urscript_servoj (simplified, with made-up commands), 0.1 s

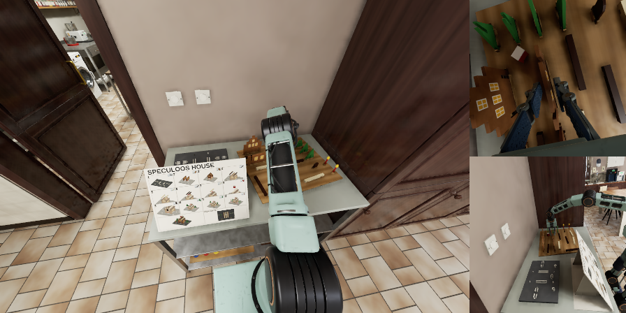R joints 10 71 -23 47 4 55 63, 688 -307 82, 5 -33 -94, -99 -16 0, 27. Torso joints 403. Base. Camera 1 122 743, 71 -11 -70, -16 -99 0
servoj([0.1682, 1.2447, -0.3955, 0.8166, 0.0736, 0.9596, 1.1015])
rq_move(205)
set_torso([0.403])
set_base([0.000, 0.000, 0.0000])

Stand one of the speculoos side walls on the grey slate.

rq_move(255)
